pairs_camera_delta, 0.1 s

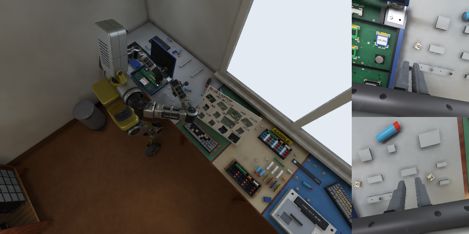R 33 -175 1382, 18 27 95, 66 68 -32, 20. L -105 -276 1427, 18 27 95, 66 68 -32, 8. Base. Camera 1268, -2 -41 -91

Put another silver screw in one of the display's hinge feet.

R: position x=-44 y=-4 z=+3 rotation rx=-0.1 ry=+0.0 rz=+0.0 | L: position x=-24 y=-47 z=+20 rotation rx=+0.0 ry=-0.1 rz=+0.0 grip=-3 | base forward=+0 left=+0 turn_left=+0.0
